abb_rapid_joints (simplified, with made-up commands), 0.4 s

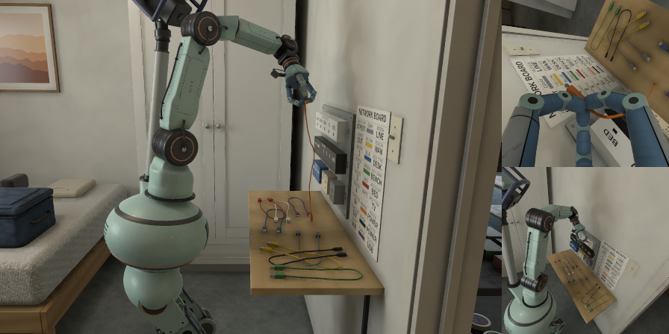R joints -18 2 94 -43 89 -50, 421 -39 1268, 7 -66 -75, 30 73 -61, 0, tips 0 -8 131, 8 2 134, -8 1 134. Torso joints 285. Base. Camera -144 -1226 1344, 29 93 -23, 96 -30 1
MoveAbsJ [-18.4,2.3,93.5,-42.8,88.5,-49.9], v10, fine, tool0;
g_MoveTo 0.2;
Set_thumb [0.0,-8.1,130.7];
Set_index [7.8,1.8,134.1];
Set_middle [-8.1,1.2,134.4];
Set_torso [285.2];
Set_base [0.0,0.0,0.0];

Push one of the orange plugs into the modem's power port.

MoveAbsJ [-23.5,-3.6,95.2,-56.0,84.5,-71.0], v200, fine, tool0;
g_MoveTo 5.2;
Set_thumb [0.0,1.8,123.5];
Set_index [-12.6,-7.3,116.1];
Set_middle [13.7,-7.6,115.2];
